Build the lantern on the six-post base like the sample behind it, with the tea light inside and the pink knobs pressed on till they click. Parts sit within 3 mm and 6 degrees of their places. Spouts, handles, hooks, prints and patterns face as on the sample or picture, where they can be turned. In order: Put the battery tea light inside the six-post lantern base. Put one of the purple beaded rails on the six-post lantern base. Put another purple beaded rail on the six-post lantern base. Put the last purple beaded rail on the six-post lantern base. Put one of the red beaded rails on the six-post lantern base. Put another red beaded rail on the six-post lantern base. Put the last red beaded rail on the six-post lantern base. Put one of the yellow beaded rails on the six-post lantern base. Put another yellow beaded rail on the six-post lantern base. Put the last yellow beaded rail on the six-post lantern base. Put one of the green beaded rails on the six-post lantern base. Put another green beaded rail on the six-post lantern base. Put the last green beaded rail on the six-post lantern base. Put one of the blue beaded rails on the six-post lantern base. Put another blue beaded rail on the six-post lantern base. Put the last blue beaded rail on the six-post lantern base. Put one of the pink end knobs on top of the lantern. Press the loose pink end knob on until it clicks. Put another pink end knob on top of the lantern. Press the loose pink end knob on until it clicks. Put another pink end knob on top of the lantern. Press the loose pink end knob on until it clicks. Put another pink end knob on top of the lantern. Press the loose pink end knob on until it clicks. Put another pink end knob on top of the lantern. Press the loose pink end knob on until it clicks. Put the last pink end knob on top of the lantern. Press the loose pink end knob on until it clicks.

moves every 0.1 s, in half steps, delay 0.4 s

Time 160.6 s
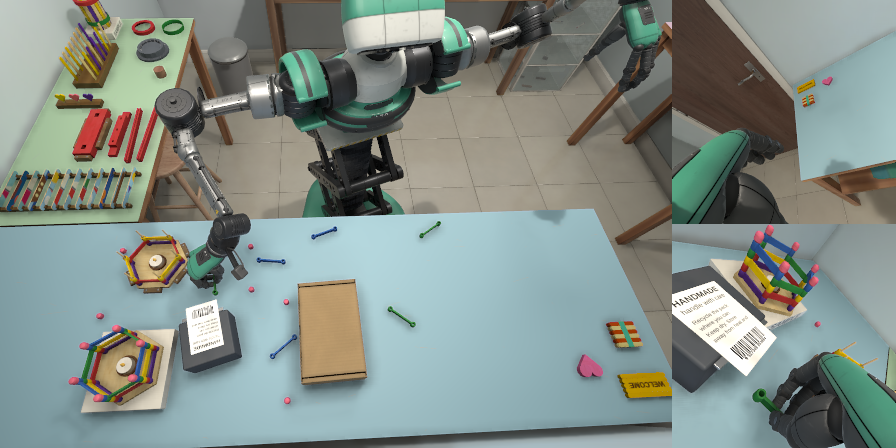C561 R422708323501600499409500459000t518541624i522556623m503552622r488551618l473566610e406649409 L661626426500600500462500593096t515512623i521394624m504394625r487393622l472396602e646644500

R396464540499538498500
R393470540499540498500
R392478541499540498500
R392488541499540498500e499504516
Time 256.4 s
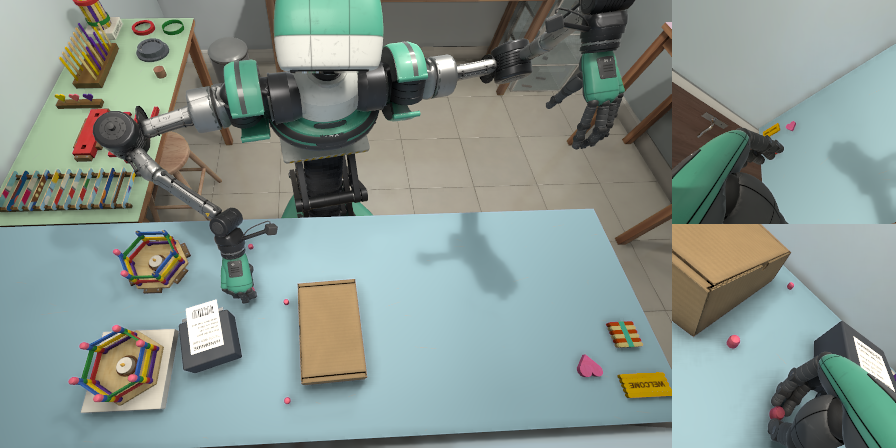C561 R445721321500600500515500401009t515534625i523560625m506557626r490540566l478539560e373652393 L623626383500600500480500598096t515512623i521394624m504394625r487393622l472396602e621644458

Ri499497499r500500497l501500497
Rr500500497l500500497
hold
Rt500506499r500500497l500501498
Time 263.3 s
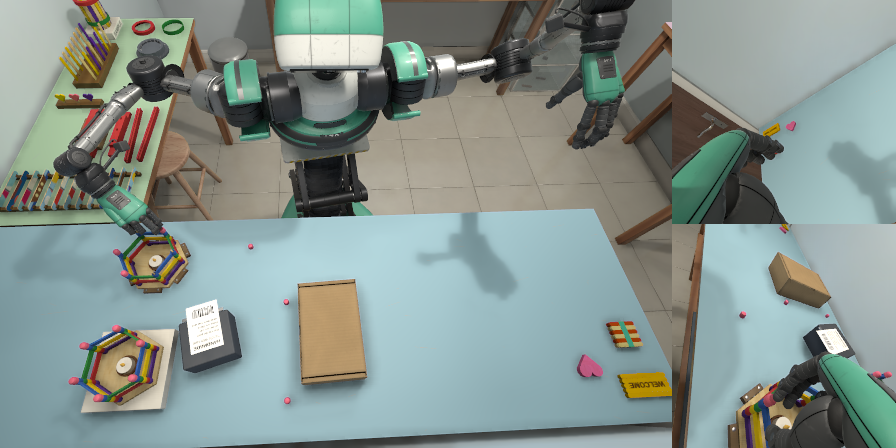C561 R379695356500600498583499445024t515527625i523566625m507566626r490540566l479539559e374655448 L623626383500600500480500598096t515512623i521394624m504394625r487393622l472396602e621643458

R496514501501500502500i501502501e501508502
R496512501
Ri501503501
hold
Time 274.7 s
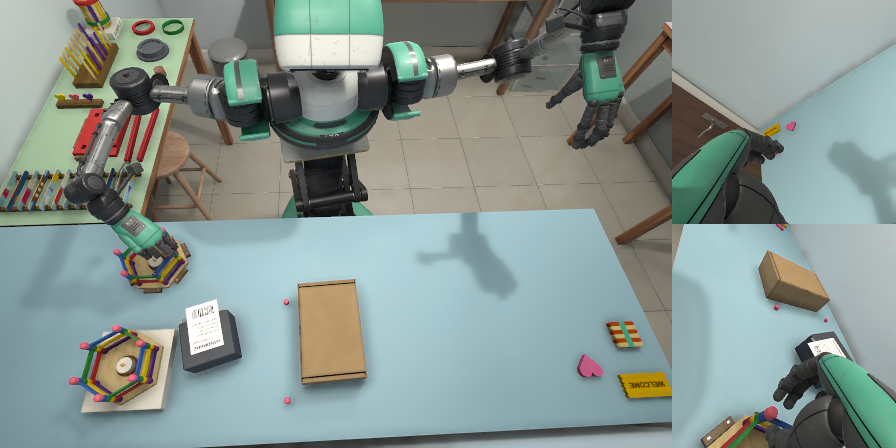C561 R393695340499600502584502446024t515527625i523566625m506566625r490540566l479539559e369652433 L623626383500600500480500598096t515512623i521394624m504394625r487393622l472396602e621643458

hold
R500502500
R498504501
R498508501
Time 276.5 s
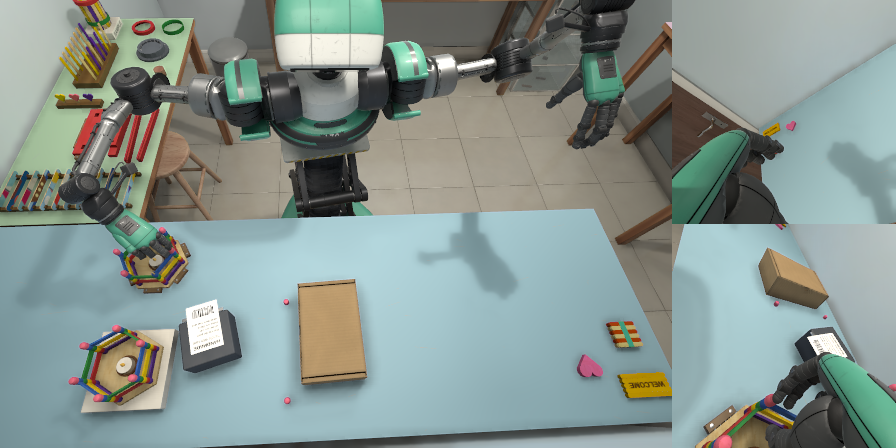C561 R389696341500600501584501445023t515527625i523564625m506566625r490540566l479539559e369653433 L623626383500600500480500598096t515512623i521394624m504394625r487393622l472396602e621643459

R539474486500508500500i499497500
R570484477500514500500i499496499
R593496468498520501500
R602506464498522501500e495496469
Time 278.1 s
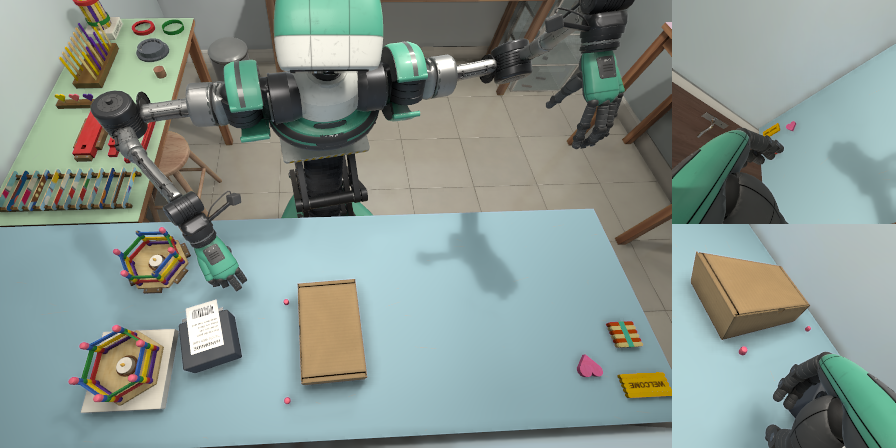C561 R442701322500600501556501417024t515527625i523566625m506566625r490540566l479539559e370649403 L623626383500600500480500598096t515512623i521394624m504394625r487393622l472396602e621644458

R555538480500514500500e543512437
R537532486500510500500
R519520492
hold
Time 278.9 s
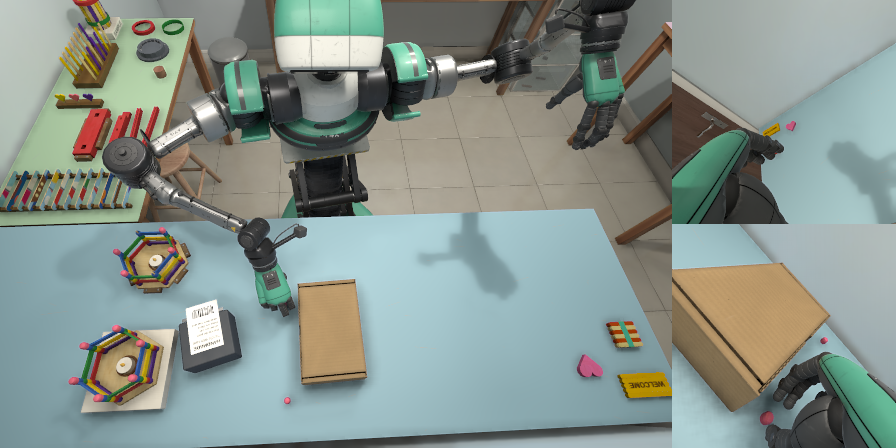C561 R470715312500600500537500407024t515527625i523566625m506566625r490540566l479539559e385653373 L623626383500600500480500598096t515512623i521394624m504394625r487393622l472396602e621644458

hold
R498508501
R498518501
R500526500
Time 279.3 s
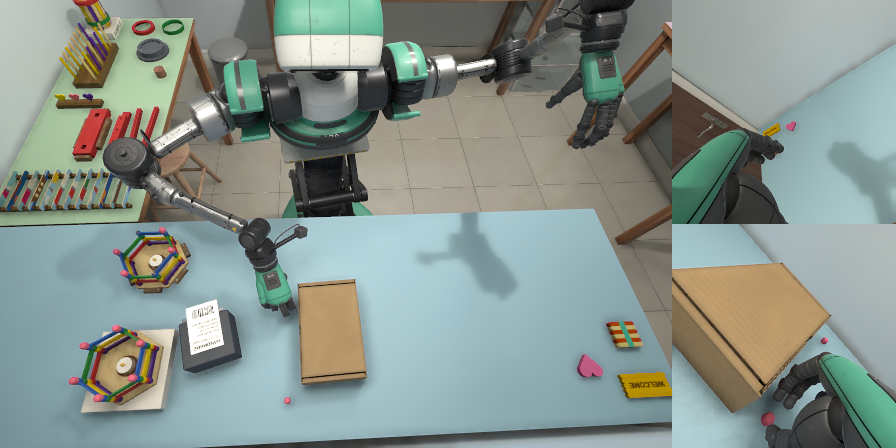C561 R470715312500600500537500407024t515527625i523566625m506566625r490540566l479539559e385653373 L623626383500600500480500598096t515512623i521394624m504394625r487393622l472396602e621644458

R500526500
R500520500
R500512500
R500504500
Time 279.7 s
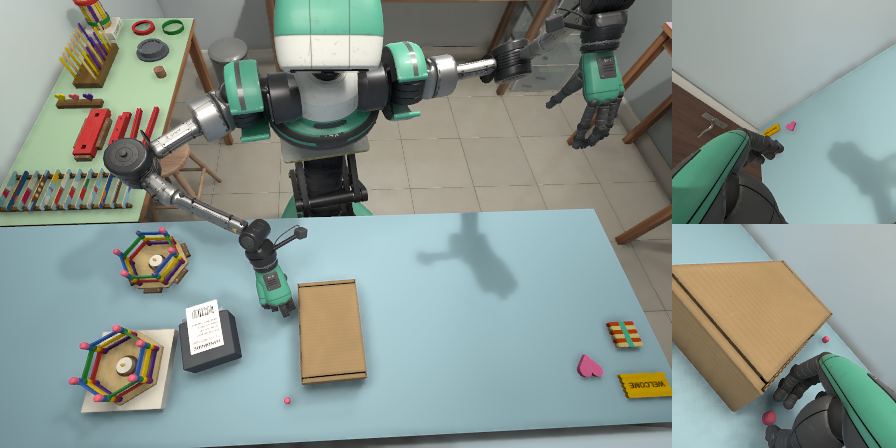C561 R470717312500600500537500407024t515527625i523566625m506566625r490540566l479539559e385653373 L623626383500600500480500598096t515512623i521394624m504394625r487393622l472396602e621644458

hold
hold
Rt500504500i500498500m500497500
Rt500506500i500496500m500495500
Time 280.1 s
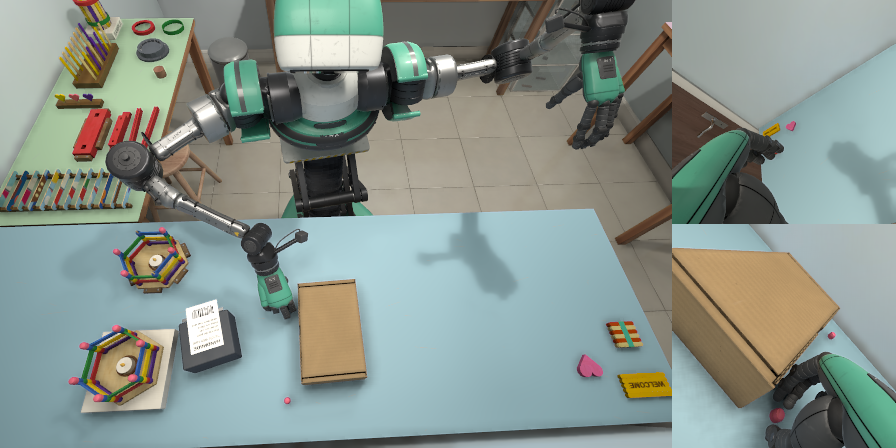C561 R470721312500600500537500407024t515527625i523566625m506566625r490540566l479539559e386655372 L623626383500600500480500598096t515512623i521394624m504394625r487393622l472396602e621644458

Ri500496500m500495500
Rt500506500i500496500m500494500
Rt500505500i500496500m500495500
Rt500505500i500496500m500494500
Rt500501499i500495500m500497499
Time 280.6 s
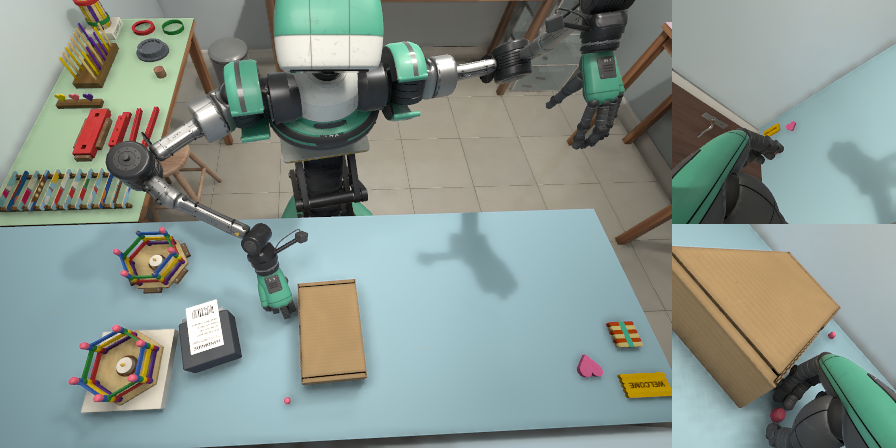C561 R470721312500600500537500407019t515530625i523565625m506564626r490540566l479539559e386655372 L623626383500600500480500598096t515512623i521394624m504394625r487393622l472396602e621644458

Rt500504499i500499500
Rt500509497i500498499m500497498r500501498l500500499
Rt501512496i499498498m500496498r500500497l500500497
Ri499497498
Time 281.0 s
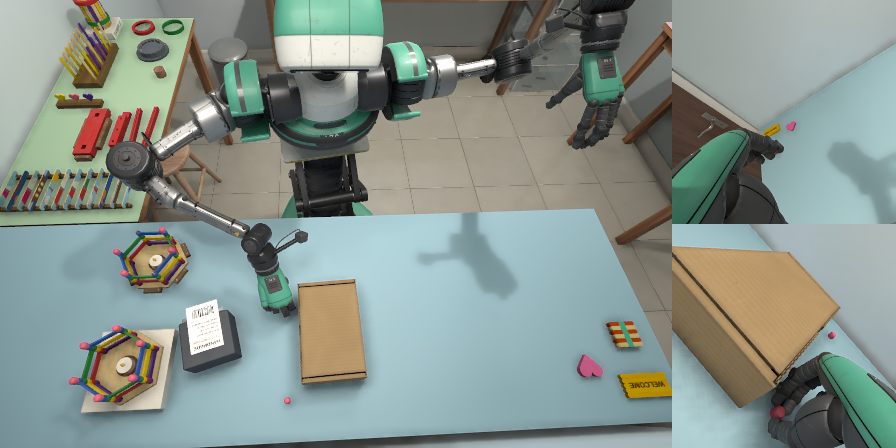C561 R470721312500600500537500407009t515535625i524560625m506558626r490540566l479539559e386655372 L623626383500600500480500598096t515512623i521394624m504394625r487393622l472396602e621644458

Ri499495499m500495498r500500497
Rt500508498r500500497l501501498
Rl501501498
Ri499495498r500500497l501501498
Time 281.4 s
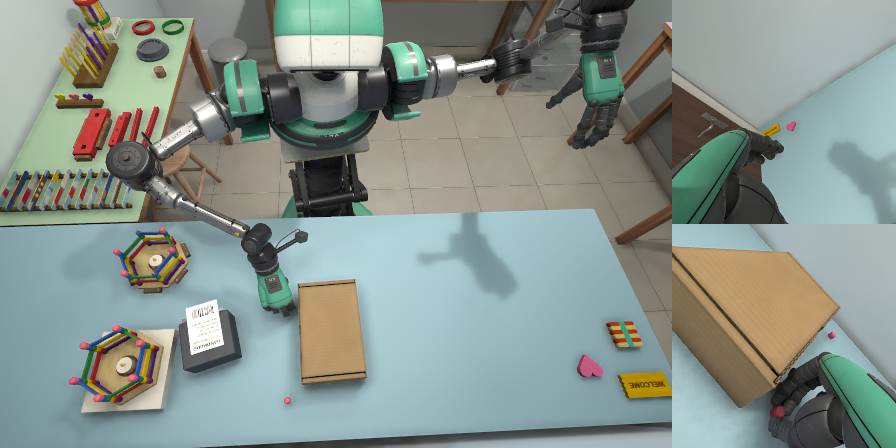C561 R470721312500600500537500407007t515536624i524560625m506557626r490540564l479539558e386655372 L623626383500600500480500598096t515512623i521394624m504394625r487393622l472396602e621644458

Rl500500498
R493492500
R482476503t500510497r500501497l500500498
R457460506499502498500
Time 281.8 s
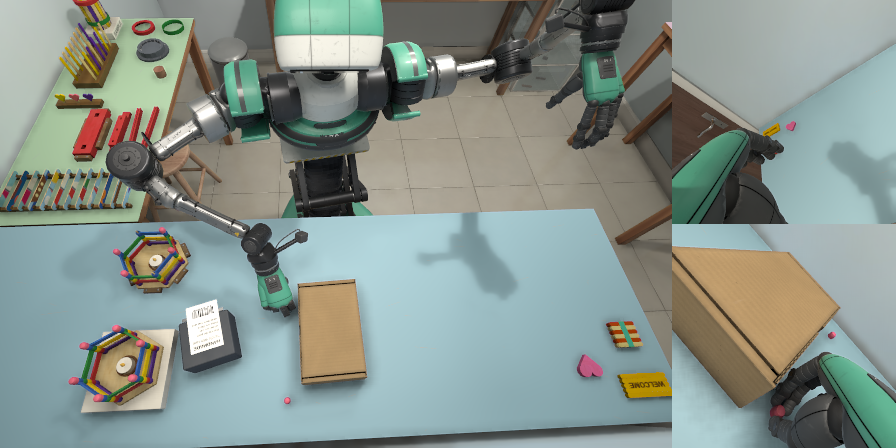C561 R470721312500600500537500407007t516536624i524560626m506557626r490540561l479540555e386655372 L623626383500600500480500598096t515512623i521394624m504394625r487393622l472396602e621644458

R432450512
R409450514500504500500r499501499l500501499
R400452515
R396456516
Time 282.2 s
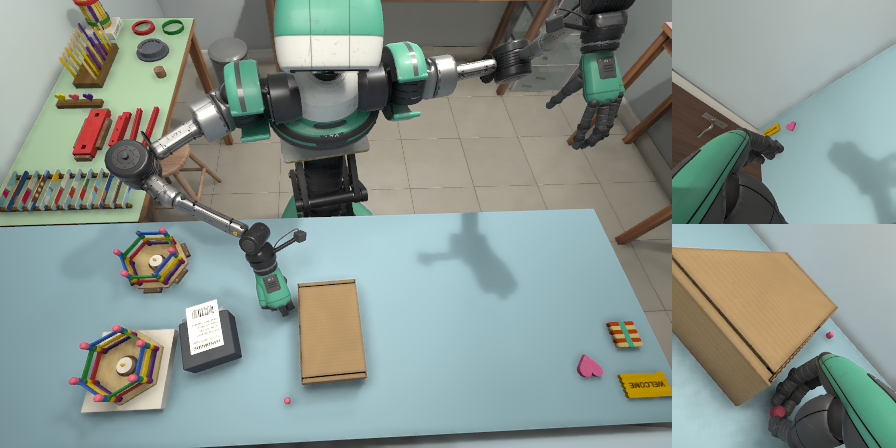C561 R469719312500600500537500407007t515536625i524559625m506557625r491540559l479540553e385654374 L623626383500600500480500598096t515512623i521394624m504394625r487393622l472396602e621644458

R394460517500502500500r500502499l500501499
R394462517500504500500
R393464515
R393466515501504502500e485500585
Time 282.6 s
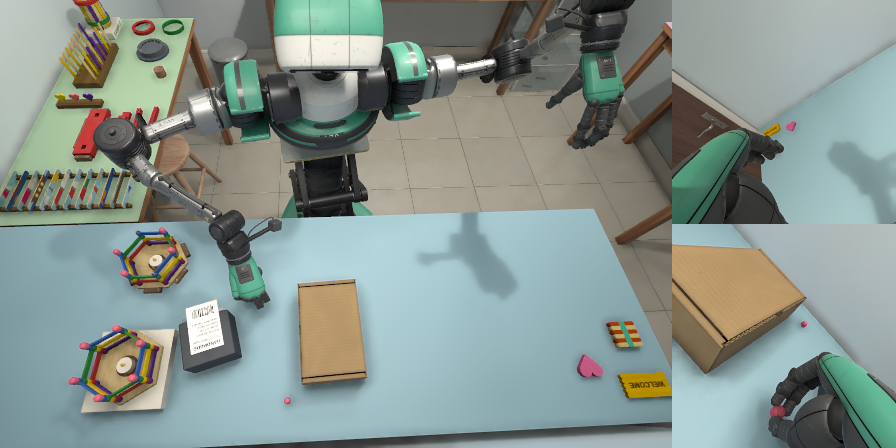C561 R453709315500600499535499406007t515536625i524559625m506557626r490541557l479541551e375651388 L623626383500600500480500598096t515512623i521394624m504394625r487393622l472396602e621644458

R391470517
R391472517
R388474516502502499500
R390476515502504499500
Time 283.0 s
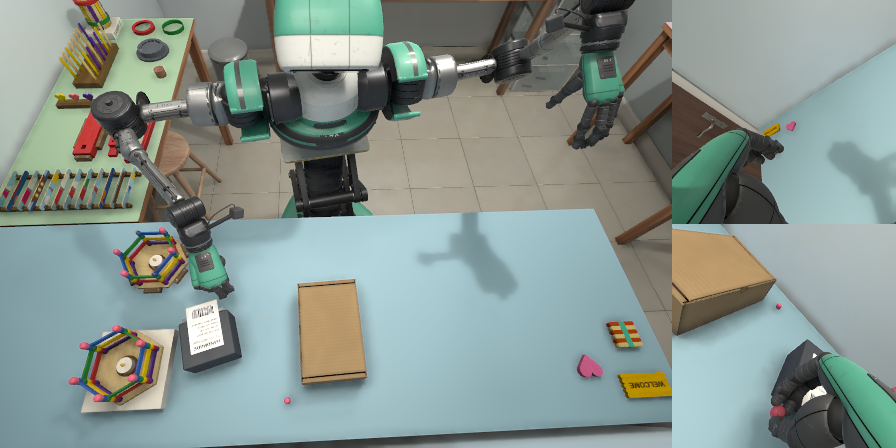C561 R431702318500600499533499406007t515536625i524559625m506557626r490543556l478542551e369649408 L623626383500600500480500598096t515512623i521394624m504394625r487393622l472396602e621644458

R393478515e504508546
R402486514501502502500e503512535
R416496513501502502500
R441506508
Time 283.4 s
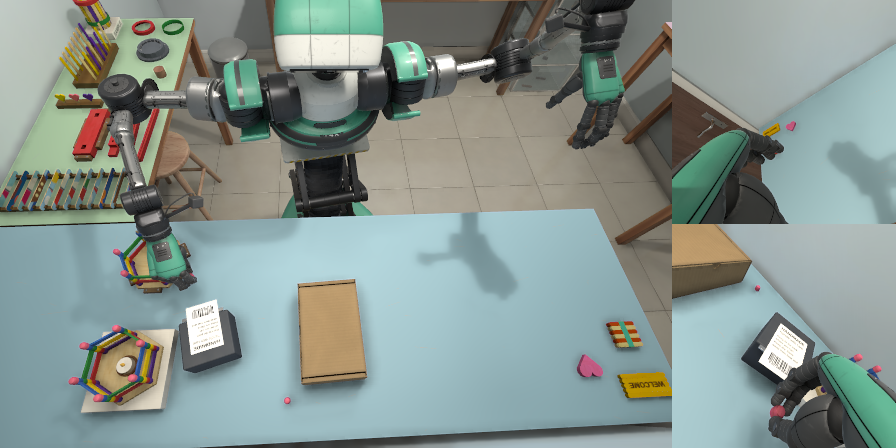C561 R409696322500600499531499405007t515536625i524559625m506557626r490543556l478542551e368649423 L623626383500600500480500598096t515512623i521394624m504394625r487393622l472396602e621644458

R470520507
R491516501
hold
hold
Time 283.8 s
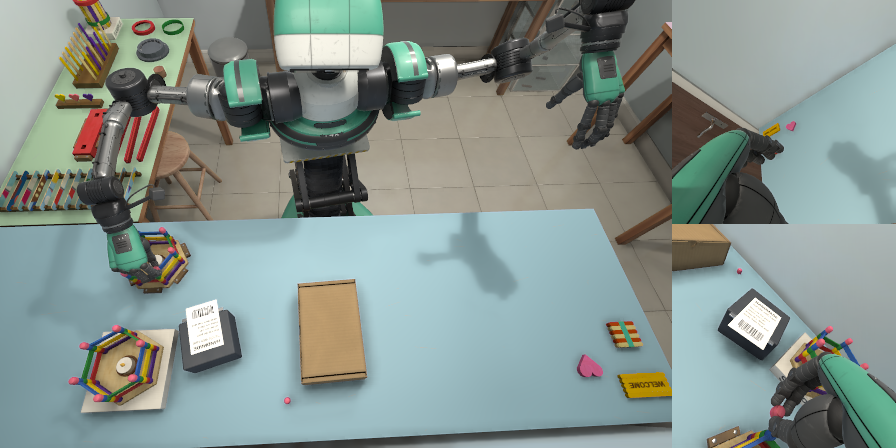C561 R389693325500600500530499404007t515536625i524559625m506557626r490543556l478542551e369650430 L623626383500600500480500598096t515512623i521394624m504394625r487393622l472396602e621643459

hold
R502502499497500500500
R502506496494500499500
R502508496
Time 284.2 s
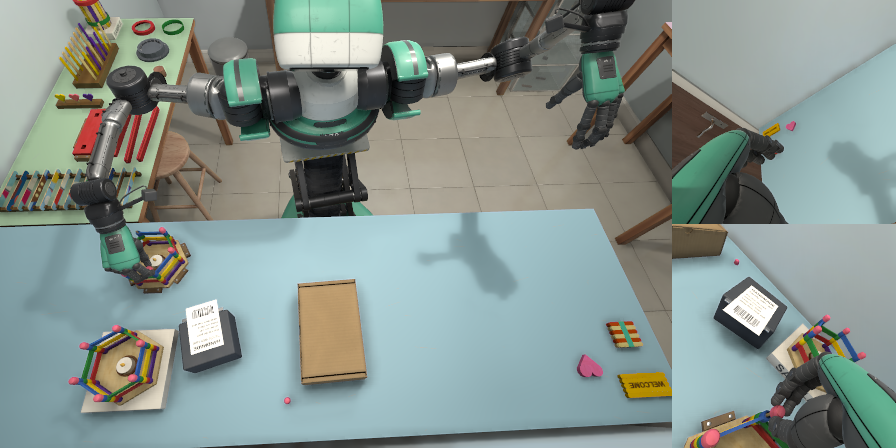C561 R385696325500600500529500404007t515536625i524559625m506557626r490543556l478542551e369650432 L623626383500600500480500598096t515512623i521394624m504394625r487393622l472396602e621643459

R500506497
R500506500
R498508501
R498510501
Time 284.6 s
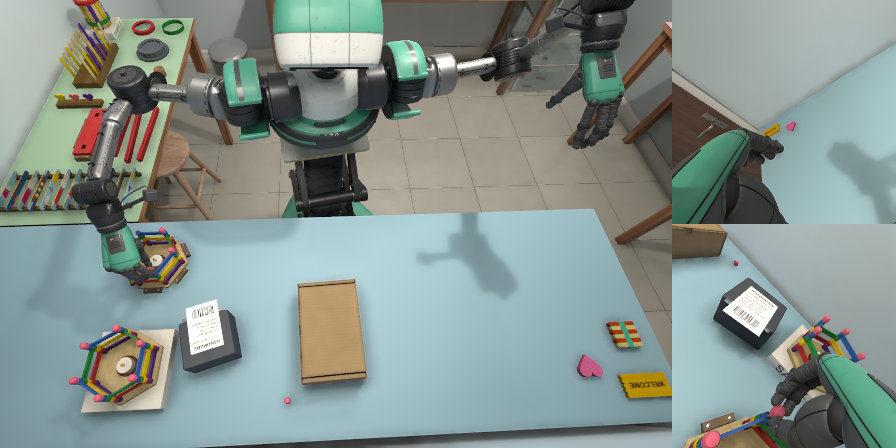C561 R386696325500600498529498404007t515536625i524559625m506557626r490543556l478542551e369651432 L623626383500600500480500598096t515512623i521394624m504394625r487393622l472396602e621643459

R500508500
R500506500
hold
R500500500
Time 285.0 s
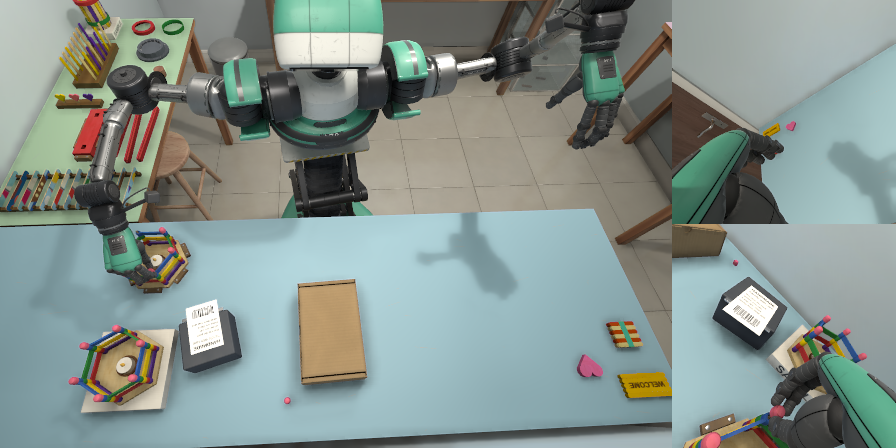C561 R386698325500600498529498404007t515536625i524559625m506557626r490543556l478542551e369651432 L623626383500600500480500598096t515512623i521394624m504394625r487393622l472396602e621643459

Rt501509497
hold
Rt501505499i500498500m500498499
Rt499500500i500499500m500500501
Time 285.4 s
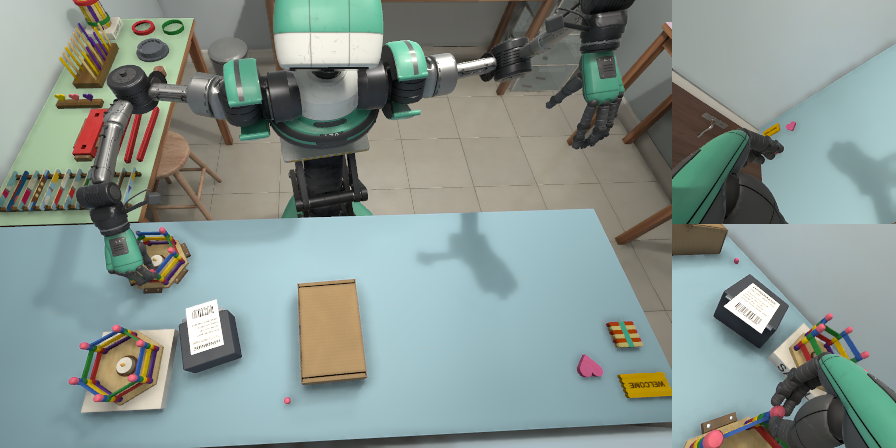C561 R386699325500600498529498404007t515536625i524559625m506557625r490543556l478542551e369651432 L623626383500600500480500598096t515512623i521394624m504394625r487393622l472396602e621643459

Rt500499500i500501500m500501500
Rt500499500i500502500m500502500
Rt500498499i500503499m500502499
Rt500497500i500503500m500503500
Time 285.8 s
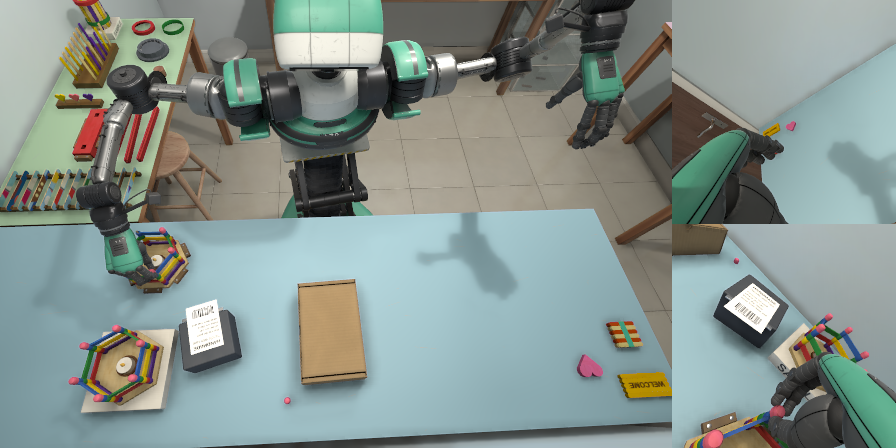C561 R386699325500600498529498404007t516536625i524560625m506557626r490543556l478542551e369651432 L623626383500600500480500598096t515512623i521394624m504394625r487393622l472396602e621643459

Rt500493500i500506500m500507500r500498504l500498503
Ri500504500r500499503
Rr500498507l501498506
Rr500500504l500500504
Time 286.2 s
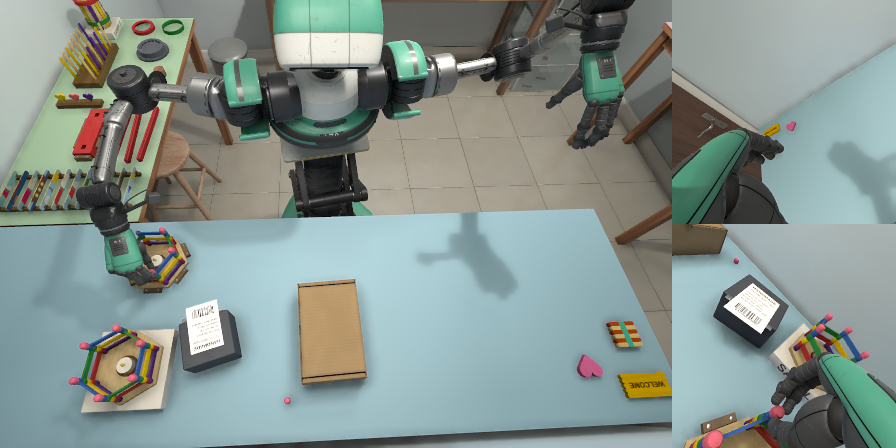C561 R386699325500600498529498404011t515534625i524561625m506559626r490543556l478542551e369651432 L623626383500600500480500598096t515512623i521394624m504394625r487393622l472396602e621643459

Rr500500504l500500502
Rr500500502l500500502
R500494500r500500502
R500484500r500500502
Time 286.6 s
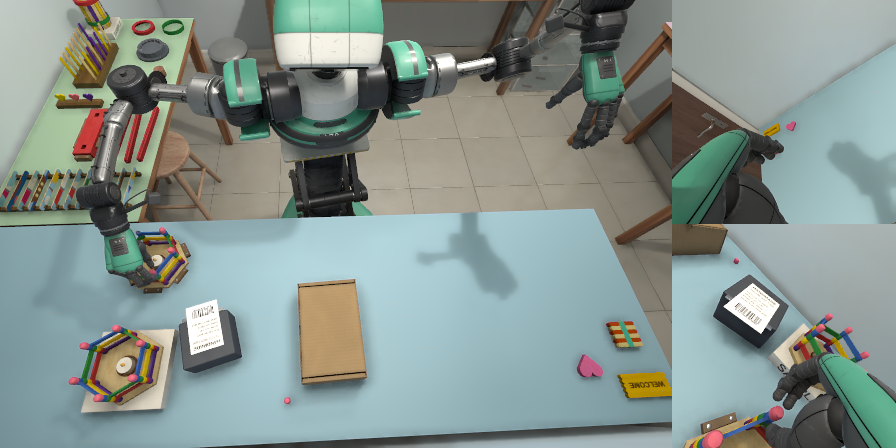C561 R386699325500600498529498404023t515528625i524566625m506566626r490542560l478540554e369651432 L623626383500600500480500598096t515512623i521394624m504394625r487393622l472396602e621643459

R498476504r500500502l500500501
R494476509r500499501
R489482515r500499501l501500501
R484494519
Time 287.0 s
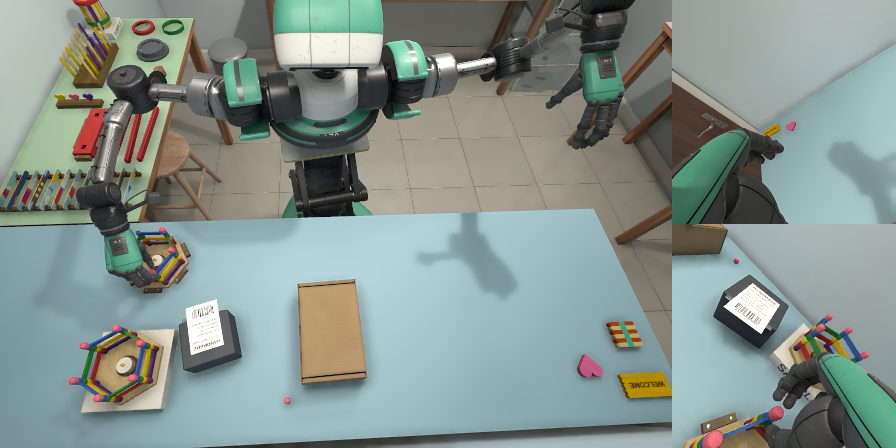C561 R386699325500600498529498404024t515527625i524566625m506566626r490541564l478540558e369651432 L623626383500600500480500598096t515512623i521394624m504394625r487393622l472396602e621643459

R486502518
Rl500499501
hold
hold
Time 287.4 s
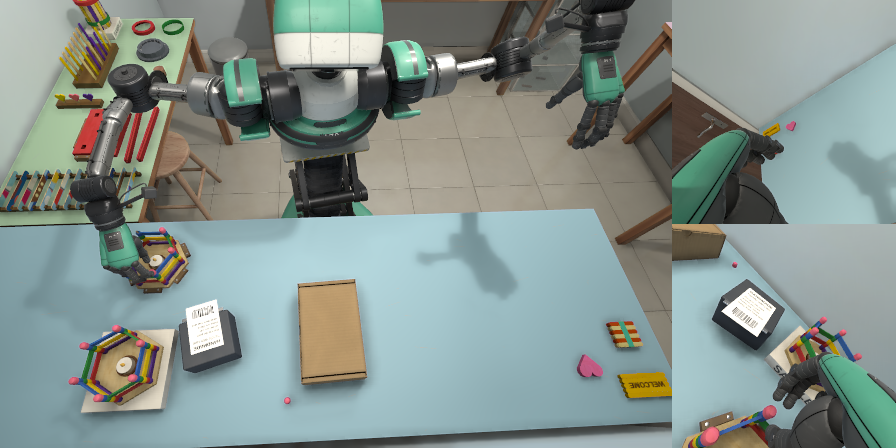C561 R385694326500600497529498404024t515527625i524566625m506566626r490541566l478540559e369650434 L623626383500600500480500598096t515512623i521394624m504394625r487393622l472396602e621643459

R500502500
R497504500
R498508501
R498512501
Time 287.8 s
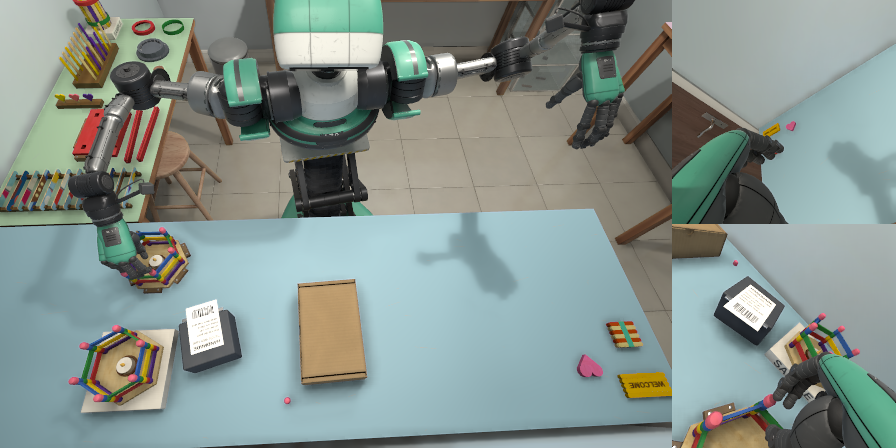C561 R383695329500600497529498404024t515527625i524566625m506566626r490540566l479539560e370651436 L623626383500600500480500598096t515512623i521394624m504394625r487393622l472396602e621643459

R498514501
R498514501i500500501
R500514503
R498512501
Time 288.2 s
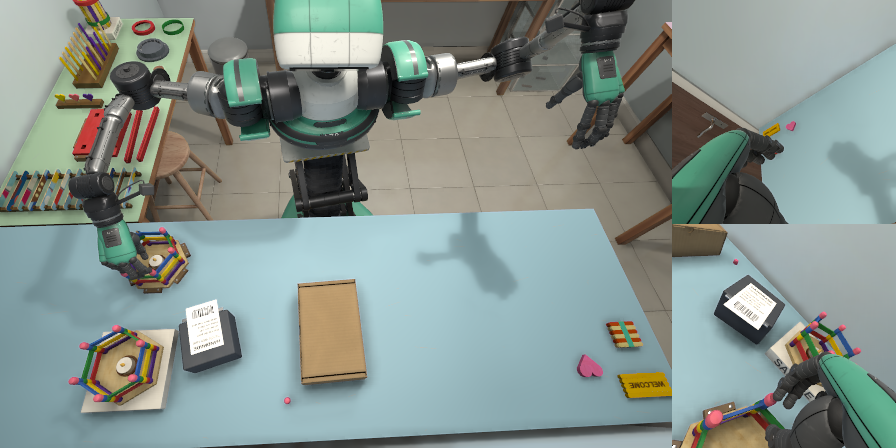C561 R383696329500600498529498404024t515527625i524566625m506566626r490540566l479539560e370651436 L623626383500600500480500598096t515512623i521394624m504394625r487393622l472396602e621643459

Ri500502501
Ri500503501
hold
R497510502
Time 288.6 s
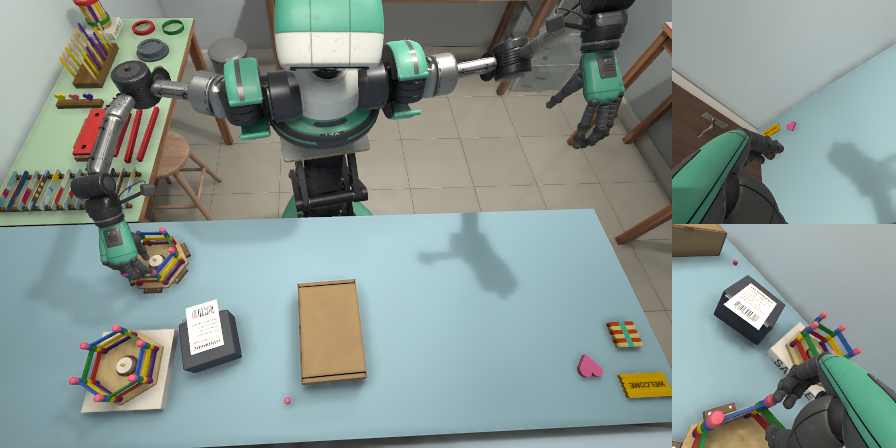C561 R383696329501600496529496404023t515527625i524565625m506566626r490540566l479539560e370651436 L623626383500600500480500598096t515512623i521394624m504394625r487393622l472396602e621643459

R498506501
R497500500i500503502e500506500
R499494498
R504484495i500503501
R515474487501500502500
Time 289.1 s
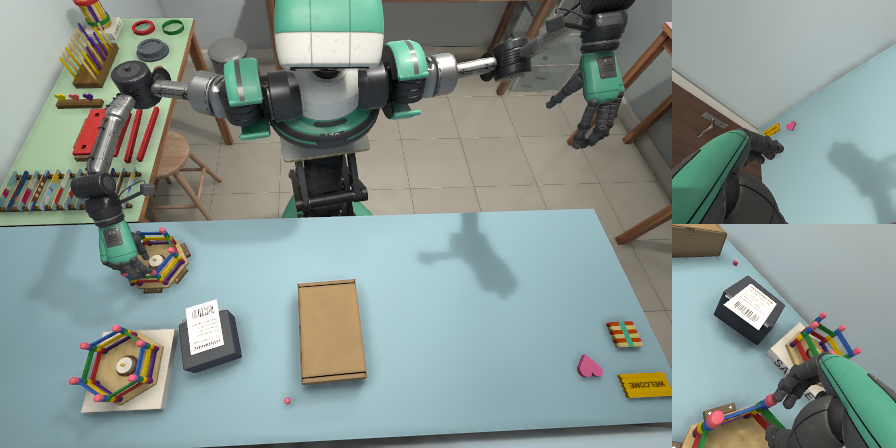C561 R383696329501600496529496404024t515527625i524566625m506566626r490540566l479539560e370651436 L623626383500600500480500598096t515512623i521394624m504394625r487393622l472396602e621643459

R536472472501498502500i500499499
R559476452i500498499
R578484437500496500500
R585492429500494500500
